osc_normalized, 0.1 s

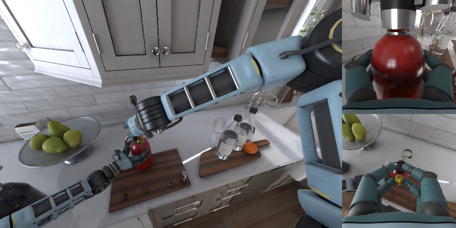R 495 20 351, 65 27 -71, 38 -92 0, 12, tips 18 -14 131, 19 14 131, -19 15 131, -19 -15 132. L 545 31 163, 57 -82 0, -82 -57 0, 88, tips 19 50 132, 19 -55 132, -19 -58 131, -19 53 132. Base. Camera 138 -22 663, 78 -21 -60, -26 -97 0

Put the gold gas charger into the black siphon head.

[0.000, 0.000, 0.000, 0.000, 0.000, 0.000, 0.78, 0.000, 0.000, 0.000, 0.000, 0.000, 0.000, 0.000, 0.000, 0.000, 0.000, 0.000, 0.000, 0.000, 0.000, 0.000, 0.000, 0.000, 0.000, -0.32, 0.000, 0.000, 0.000, 0.000, 0.000, 0.000, 0.000, 0.000, 0.000, 0.000, 0.000, 0.000, 0.000, 0.000, 0.000]
